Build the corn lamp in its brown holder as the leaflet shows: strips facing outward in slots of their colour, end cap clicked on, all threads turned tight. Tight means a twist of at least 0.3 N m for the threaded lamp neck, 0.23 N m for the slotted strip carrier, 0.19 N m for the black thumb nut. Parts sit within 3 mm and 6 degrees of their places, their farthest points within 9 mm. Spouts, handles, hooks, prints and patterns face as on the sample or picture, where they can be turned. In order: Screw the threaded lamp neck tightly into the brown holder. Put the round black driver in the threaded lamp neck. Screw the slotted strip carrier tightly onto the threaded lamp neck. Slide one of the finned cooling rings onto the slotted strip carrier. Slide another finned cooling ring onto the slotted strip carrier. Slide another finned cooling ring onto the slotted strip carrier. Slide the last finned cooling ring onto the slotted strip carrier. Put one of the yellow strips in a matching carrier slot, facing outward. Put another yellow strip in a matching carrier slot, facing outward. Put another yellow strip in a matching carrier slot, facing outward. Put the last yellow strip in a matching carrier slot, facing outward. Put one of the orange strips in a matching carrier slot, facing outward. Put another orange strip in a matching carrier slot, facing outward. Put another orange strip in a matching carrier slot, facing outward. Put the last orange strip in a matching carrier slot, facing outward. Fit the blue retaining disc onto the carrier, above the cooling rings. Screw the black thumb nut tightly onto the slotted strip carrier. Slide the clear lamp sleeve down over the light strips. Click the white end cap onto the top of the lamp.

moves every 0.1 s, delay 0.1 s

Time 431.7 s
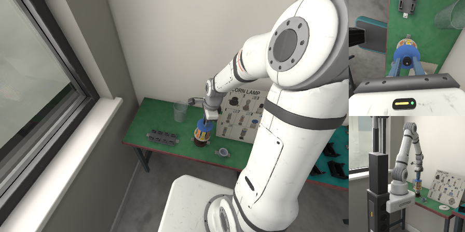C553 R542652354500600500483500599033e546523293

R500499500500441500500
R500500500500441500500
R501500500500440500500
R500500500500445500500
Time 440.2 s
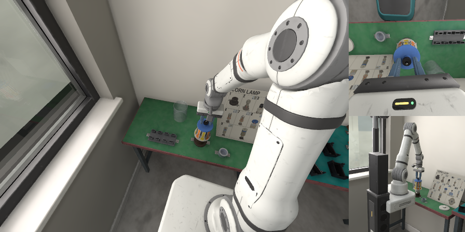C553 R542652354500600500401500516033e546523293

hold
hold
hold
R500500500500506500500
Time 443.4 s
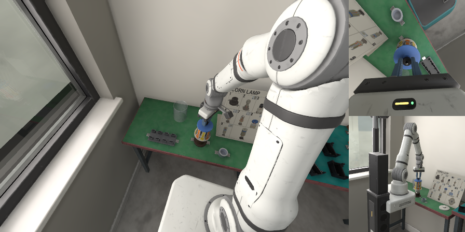C553 R542652354500600499421499438022e546523294

R499500500501534500500
hold
hold
R500500500500500499510
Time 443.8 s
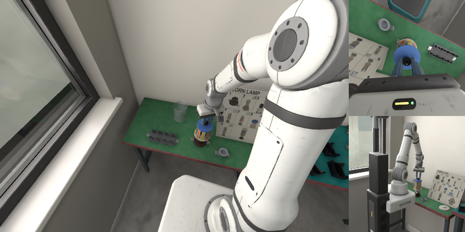C553 R542652354499600500403499474022e546523293

hold
hold
hold
hold
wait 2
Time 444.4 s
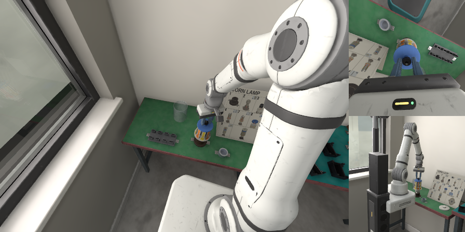C553 R542653354500600500403500474031e546523293

R500500500500485500500
R500500500500463500500
R500500500500447500500
R500500500500441499500
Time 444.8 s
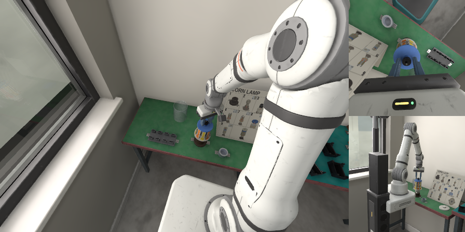C553 R542653354500600500412500453032e546523293

R500500500501440500500
R500500500500441500500
R500499499500441500500
R500500499500441499500
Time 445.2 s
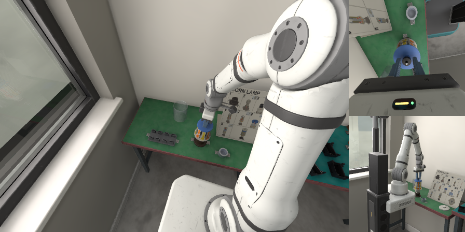C553 R542653354500600500475500403032e546523293

R500500500500440500500
R500500500500440500500
R500500500500441500500
R500500500500441499500
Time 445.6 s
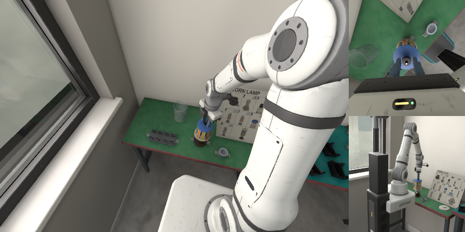C553 R542653354500600500555500417032e546523293

R500500500500441499500
R500500500500440500500
R500499500500440500500
R500499500500441499500
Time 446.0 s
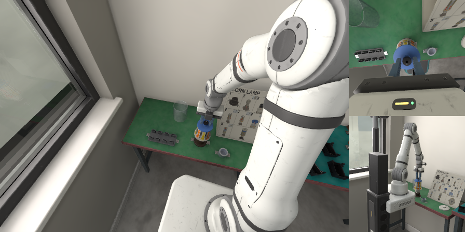C553 R542653354500600500599500484032e546523293

R500500500500441499500
R500500500500441500500
R500500500500440500500
R500500500500440499500
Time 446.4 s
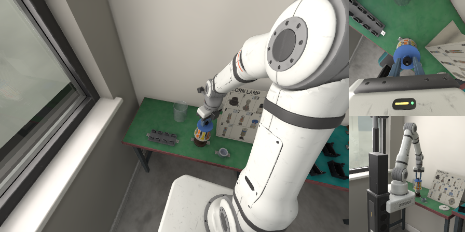C553 R542653354500600500578500563032e546523293

R500500500500441499500
R500500500500441500500
R500499500500441500500
R500499499500440500500
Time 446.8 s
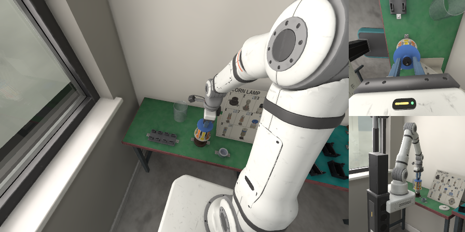C553 R542653354500600500506500600032e546523293

R500500499500440499500
R500500500500441499500
R500500500500441500500
R500500500500441500500
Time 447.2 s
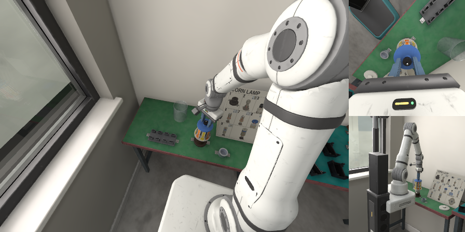C553 R542653354501600500430500571032e546523293

R500500500500455500500
R500500500500477500500
hold
R500500500500500500468
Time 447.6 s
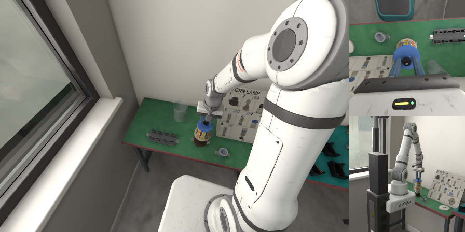C553 R542653354500600500402500518032e546523293

hold
hold
hold
hold
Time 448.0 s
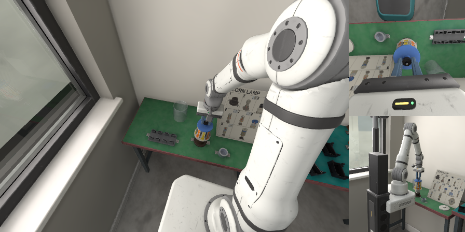C553 R542653354500600500402500518023e546523293

R500499500500514500500
R500500500500537500500
R500500500500554500500
R500500500500559500500
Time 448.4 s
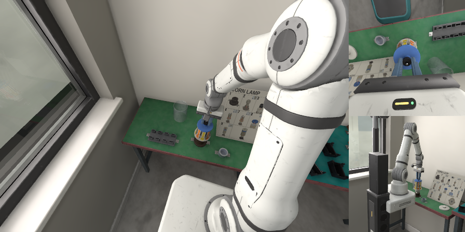C553 R542653354500600500408500539022e546523293

R500500500500559500500
R500500500500559500500
R500500500500560500500
R500500499500560501500
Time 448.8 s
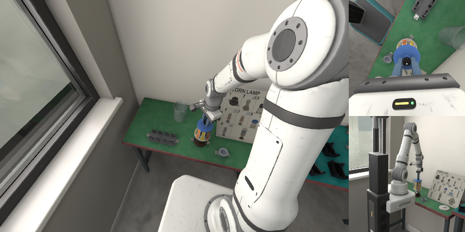C553 R542653354501600500467500594022e546523293

R500500499500559501500
R500500499500559501500
R500500499500560500500
R500500499500560500500
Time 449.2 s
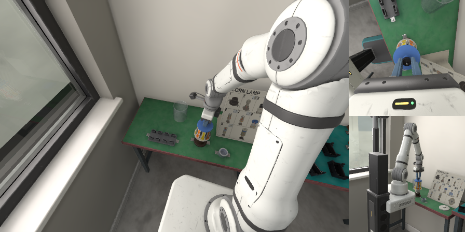C553 R542653354500600500547500588022e546523293

R500500499501560500500
R500500499501560500500
R500500499501560500500
R500500499500559500500
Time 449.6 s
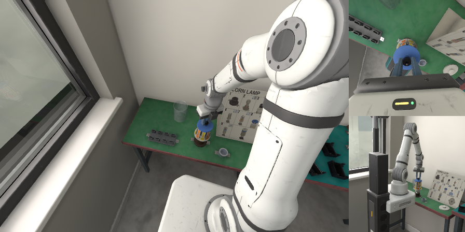C553 R542653354500600500597500523022e546523294

R500500499500559500500
R499500499500560500500
R499500499500560500500
R499500499500560500500
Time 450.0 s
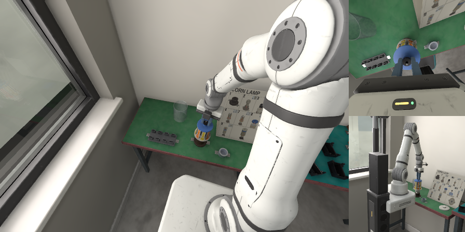C553 R542653354500600500583500444022e546523294

R499500499500560500500
R499500499501559500500
R499500499501559500500
R499500499500560501500
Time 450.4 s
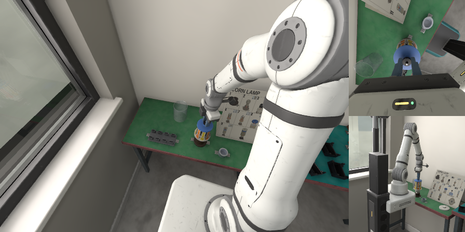C553 R542653354500600500514500401022e546523294

R499500499500560501500
R499500500500560500500
R499500500501559500500
R499500500501559500500
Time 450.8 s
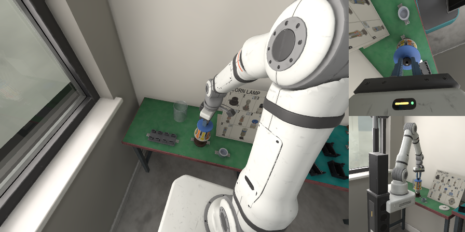C553 R542653354500600500436500424022e546523294

R499500500501545500500
R499499500501524500500
hold
hold
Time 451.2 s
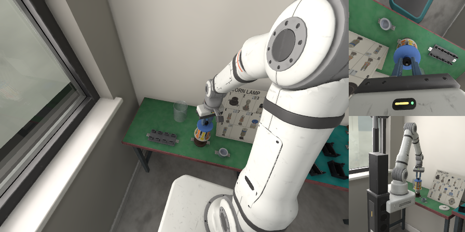C553 R542653354501600500404501473022e545523293

hold
hold
hold
hold
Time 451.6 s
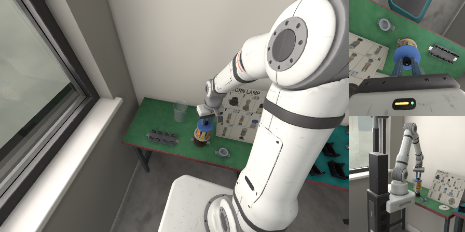C553 R542653354500600500403500474022e546523293

hold
hold
hold
hold
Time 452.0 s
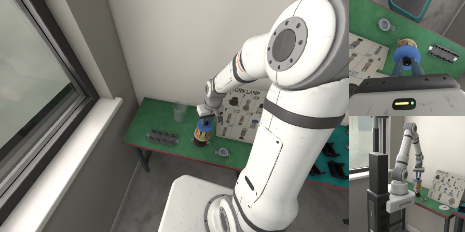C553 R542653354500600500403500475022e546523293

R499499500500500500510
hold
hold
hold
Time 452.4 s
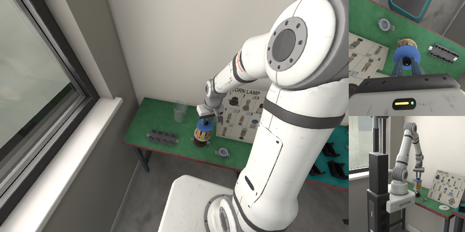C553 R542653354500600500403500475026e546523293

R501500500
hold
hold
hold
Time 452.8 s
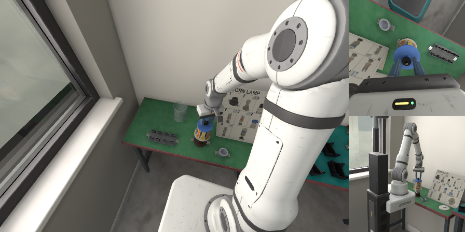C553 R542653354500600500403500475032e546523293

R500500500500477500500
R500500500500454500500
R500500500500442500500
R500500500500445500500
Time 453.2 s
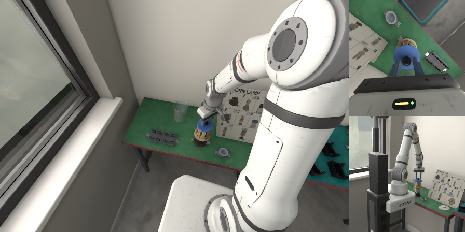C553 R542653354500600500421500439032e546523293

R500500500500464500500
R500500500500485500500
hold
R500500499500500500468
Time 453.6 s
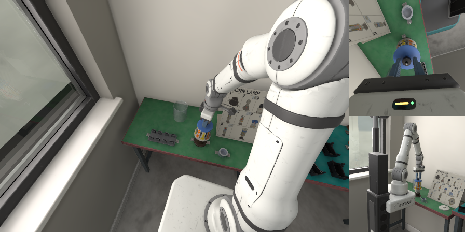C553 R542653354500600500454500411032e546523294

hold
hold
R500499500
hold
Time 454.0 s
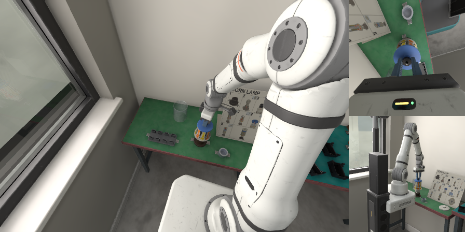C553 R542653354500600500454500411023e546523293

hold
R499499499500503500500
R499499499500516500500
R499499499500531500500
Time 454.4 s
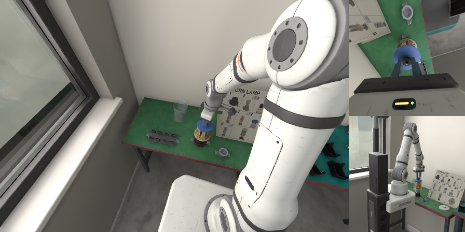C553 R542653354500600500452500412023e546523293

R499499499500540500500
R499499499500539500500
R500499499500527500500
hold
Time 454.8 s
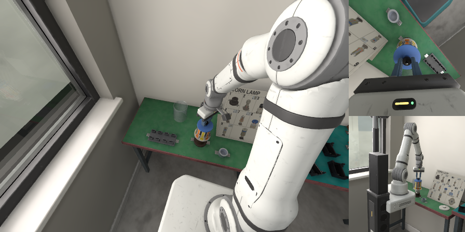C553 R542653354500600501417501445023e546523293

hold
hold
hold
hold
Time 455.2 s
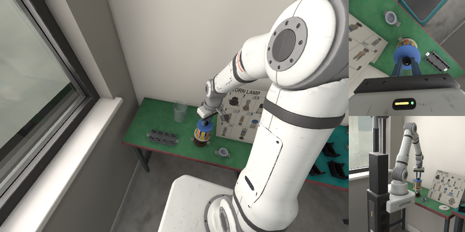C553 R542653354500600501414501448022e546523293

hold
R500499499500502500510
hold
hold
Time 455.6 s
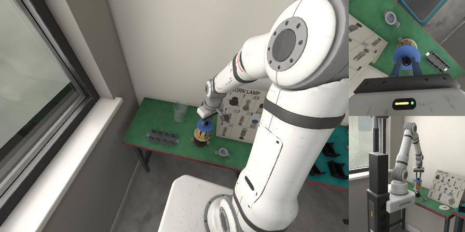C553 R542653354500600501414501449030e546523293

hold
hold
hold
hold
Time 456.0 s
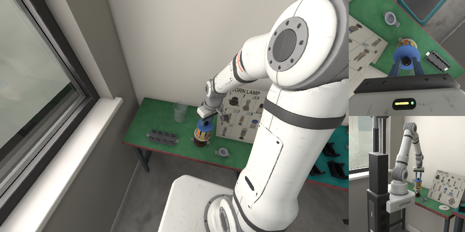C553 R542653354500600501413501450032e546523293

hold
hold
hold
hold
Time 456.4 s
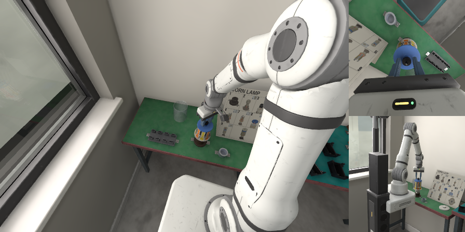C553 R542653354500600501413501450032e546523293

hold
hold
hold
hold
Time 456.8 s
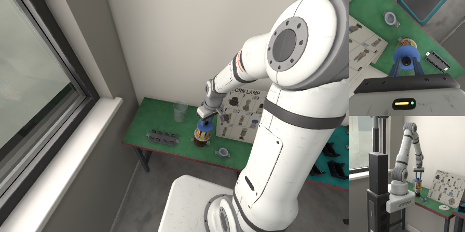C553 R542653354500600501413501450032e546523293

hold
hold
hold
R500490500
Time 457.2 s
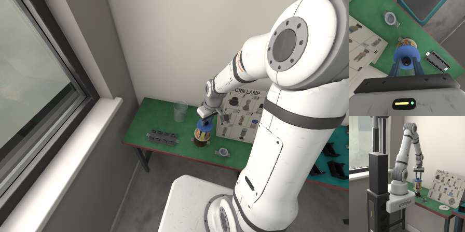C553 R542653354500600501413501450032e546523293

R499480501
R495478507500497500500
R490485515500492500540
R484496526499480500540
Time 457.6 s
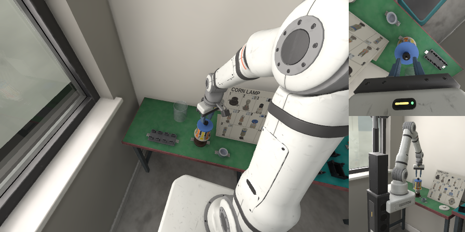C553 R541646356500600501415501448032e546522290

R479504534499467500540
R476508537500459500540
R476510537500456501540
R477511535500456501540
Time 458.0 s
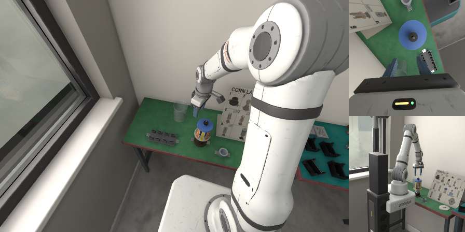C553 R532647369500600500447500415057e542526299

R478513535500456500540
R478514535501456500535
R478515535501456501500
R479517534500456501500
